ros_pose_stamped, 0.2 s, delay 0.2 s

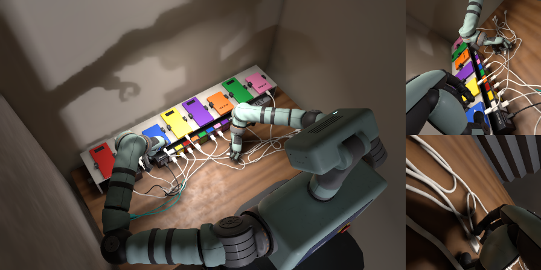R 424 -88 800, 15 25 -96, -85 53 0, 19, tips 14 15 91, 14 58 90, 5 37 62. L 474 228 1042, 9 2 -100, -26 97 0, 9, tips 15 -24 90, 14 -55 92, 5 -36 62. Base. Camera -86 446 2074, 44 -32 -84, -56 -83 2
right_pose: {position: {x: 0.4241, y: -0.0879, z: 0.7999}, orientation: {x: -0.479, y: 0.866, z: 0.071, w: 0.127}}
right_gripper: {position: 0.0195}
right_thumb: {thumb_x: 0.0136, thumb_y: 0.0153, thumb_z: 0.0905}
right_index: {index_x: 0.0143, index_y: 0.0581, index_z: 0.0901}
right_middle: {middle_x: 0.0051, middle_y: 0.0366, middle_z: 0.0624}
left_pose: {position: {x: 0.4737, y: 0.2279, z: 1.0421}, orientation: {x: -0.129, y: 0.991, z: 0.004, w: 0.044}}
left_gripper: {position: 0.0094}
left_thumb: {thumb_x: 0.0146, thumb_y: -0.0237, thumb_z: 0.0904}
left_index: {index_x: 0.0144, index_y: -0.0552, index_z: 0.0918}
left_middle: {middle_x: 0.0055, middle_y: -0.0362, middle_z: 0.0625}
base: {forward: 0.0000, left: 0.0000, turn_left: 0.000}

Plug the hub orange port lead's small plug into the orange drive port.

right_pose: {position: {x: 0.4154, y: -0.0829, z: 0.7988}, orientation: {x: -0.480, y: 0.865, z: 0.070, w: 0.128}}
right_gripper: {position: 0.0247}
right_thumb: {thumb_x: 0.0133, thumb_y: 0.0149, thumb_z: 0.0905}
right_index: {index_x: 0.0120, index_y: 0.0675, index_z: 0.0922}
right_middle: {middle_x: 0.0051, middle_y: 0.0366, middle_z: 0.0629}
left_pose: {position: {x: 0.4729, y: 0.2280, z: 1.0425}, orientation: {x: -0.129, y: 0.991, z: 0.004, w: 0.044}}
left_gripper: {position: 0.0092}
left_thumb: {thumb_x: 0.0146, thumb_y: -0.0233, thumb_z: 0.0907}
left_index: {index_x: 0.0142, index_y: -0.0549, index_z: 0.0917}
left_middle: {middle_x: 0.0055, middle_y: -0.0362, middle_z: 0.0627}
base: {forward: -0.0001, left: 0.0001, turn_left: 0.000}
